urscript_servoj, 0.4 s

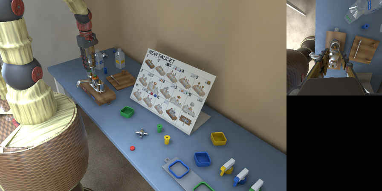R joints -34 3 38 102 1 37 -63, 421 271 172, 0 1 -100, 99 12 0, 36. Torso joints 280. Base. Camera -101 -818 809, 52 62 -59, 77 -64 0
servoj([-0.6003, 0.0487, 0.6647, 1.7834, 0.0141, 0.6383, -1.1070])
rq_move(185)
set_torso([0.280])
set_base([0.000, 0.000, 0.0000])

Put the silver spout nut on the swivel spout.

servoj([-0.5362, 0.0479, 0.6911, 1.8095, -0.0035, 0.5941, -1.2515])
rq_move(204)
set_base([0.000, 0.000, -0.0002])
